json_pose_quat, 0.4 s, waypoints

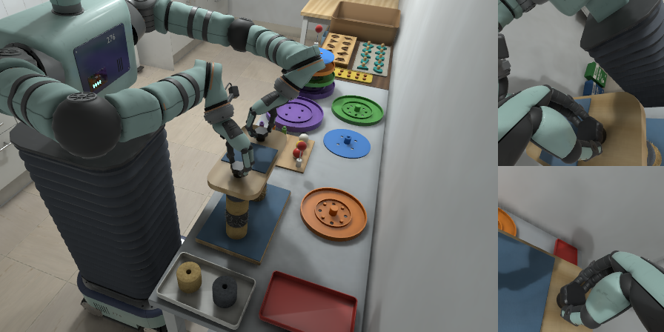R 481 -103 264, -1 0 -100, 87 -50 0, 30, tips 13 19 104, 17 61 105, 3 60 105. L 489 46 264, 0 0 -100, 73 68 0, 30, tips 12 -16 104, 18 -60 105, 4 -59 105. Base. Camera 672 -655 787, -21 71 -67, 95 32 4
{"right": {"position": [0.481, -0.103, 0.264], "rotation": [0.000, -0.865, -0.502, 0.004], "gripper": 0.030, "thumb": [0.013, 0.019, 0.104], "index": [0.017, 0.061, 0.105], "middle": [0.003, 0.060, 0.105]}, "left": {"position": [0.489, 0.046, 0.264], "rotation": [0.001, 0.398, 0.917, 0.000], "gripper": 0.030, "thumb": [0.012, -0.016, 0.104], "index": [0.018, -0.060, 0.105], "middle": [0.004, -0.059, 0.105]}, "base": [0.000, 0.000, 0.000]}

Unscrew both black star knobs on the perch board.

{"right": {"position": [0.480, -0.103, 0.263], "rotation": [0.001, -0.544, -0.839, 0.002], "gripper": 0.014, "thumb": [0.015, 0.050, 0.093], "index": [0.017, 0.038, 0.098], "middle": [0.004, 0.048, 0.101]}, "left": {"position": [0.488, 0.046, 0.264], "rotation": [0.001, -0.060, 0.998, 0.000], "gripper": 0.015, "thumb": [0.016, -0.045, 0.095], "index": [0.017, -0.042, 0.100], "middle": [0.004, -0.051, 0.102]}}
